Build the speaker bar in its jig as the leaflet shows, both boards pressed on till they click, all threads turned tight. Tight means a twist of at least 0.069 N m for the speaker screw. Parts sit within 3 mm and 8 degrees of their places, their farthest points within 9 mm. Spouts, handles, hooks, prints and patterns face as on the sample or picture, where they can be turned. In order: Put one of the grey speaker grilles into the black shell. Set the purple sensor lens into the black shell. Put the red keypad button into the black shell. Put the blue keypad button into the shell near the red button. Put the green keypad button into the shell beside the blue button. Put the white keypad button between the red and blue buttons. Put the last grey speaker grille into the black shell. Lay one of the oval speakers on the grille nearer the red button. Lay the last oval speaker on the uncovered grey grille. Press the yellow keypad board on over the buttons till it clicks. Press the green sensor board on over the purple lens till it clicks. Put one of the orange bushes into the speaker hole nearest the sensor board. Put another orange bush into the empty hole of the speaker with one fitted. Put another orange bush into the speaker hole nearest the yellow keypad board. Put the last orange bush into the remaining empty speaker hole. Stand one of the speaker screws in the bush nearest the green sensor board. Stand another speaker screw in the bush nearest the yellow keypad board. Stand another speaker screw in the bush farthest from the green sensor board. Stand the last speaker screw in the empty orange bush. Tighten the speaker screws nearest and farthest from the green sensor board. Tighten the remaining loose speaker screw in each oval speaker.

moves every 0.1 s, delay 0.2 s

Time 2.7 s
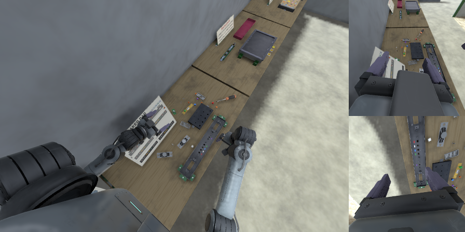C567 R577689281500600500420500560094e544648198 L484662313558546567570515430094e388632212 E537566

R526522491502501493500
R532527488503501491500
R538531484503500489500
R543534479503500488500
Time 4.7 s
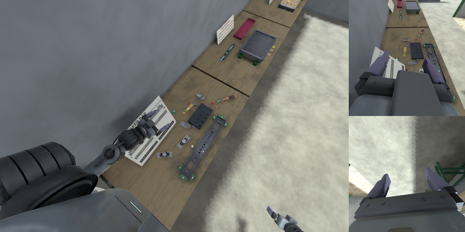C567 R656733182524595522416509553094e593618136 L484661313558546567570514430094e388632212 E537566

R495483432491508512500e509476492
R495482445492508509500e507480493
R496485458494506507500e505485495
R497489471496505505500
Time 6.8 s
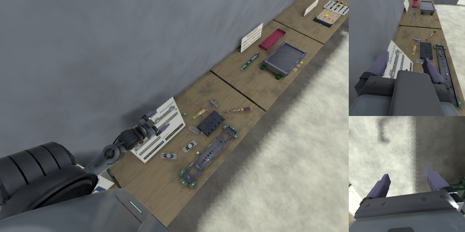C566 R654719150500600500423500564094e599598137 L480658319556546569572515432094e386629218 E537566

B511491567
B512490571
B512490575
B513489578
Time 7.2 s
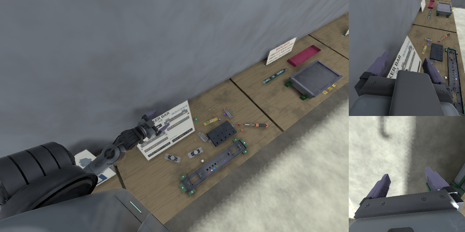C566 R654723148500600500423500564094e598602135 L480662319556546569572514432094e386633217 E537566

B513489580
B513489581
B514489582
B514488583
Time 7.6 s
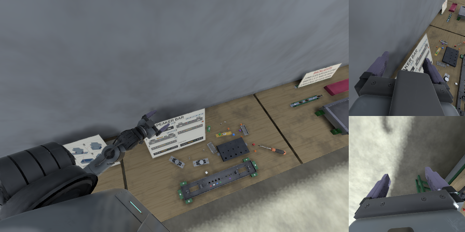C566 R653719152500600500423500564094e596599138 L478659322556546569572514432094e384630221 E537566

B514488583
B514489583
B514489582
B513489581
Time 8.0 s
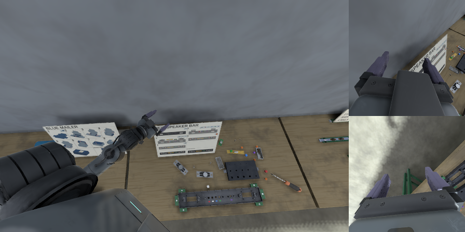C566 R656724144500600500424500565094e599604131 L483664316557546568571514431094e388635216 E537566

B512489578
B512489576
B512490573
B512490569
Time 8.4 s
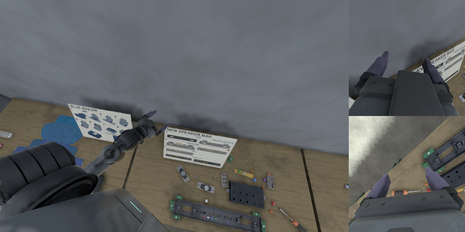C566 R653722150500600500423500564094e596602137 L479662321557546569571514432094e385633220 E537566

B511491565
B510491561
B509492556
B508493550
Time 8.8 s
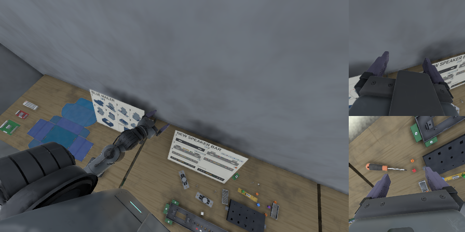C566 R655720149500600500423500564094e600599135 L481660319556546569572514432094e388631217 E537566

B507494545
B506494539
B505495533
B504496526
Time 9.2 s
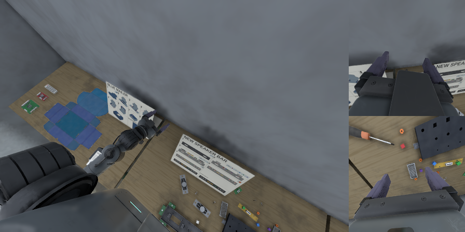C566 R654721146500600500424500565094e599600135 L482661318557546568571514431094e387632217 E537566

B503497520
B502498513
B501499507
hold
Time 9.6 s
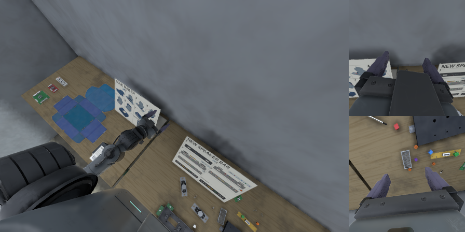C567 R651721140500600500425500566094e597600131 L482661315558546567569514430094e386632215 E537566

hold
hold
hold
R500501500 L500501500
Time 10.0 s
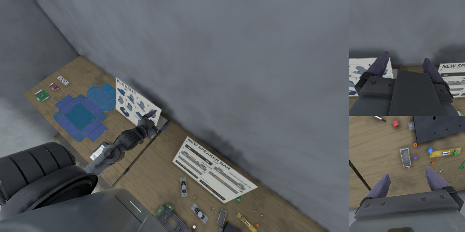C567 R650721139500600500426500567094e597600131 L483661315559546567569515429094e386632215 E537566

R500505500e500505500 L500505500e500505500
R500512500e500512500 L500512500e500513500
R500520500e500520501 L500520500e500519500
R500525500e499525503 L500525500e500521500
R500526500e499526503 L500525500e501521500
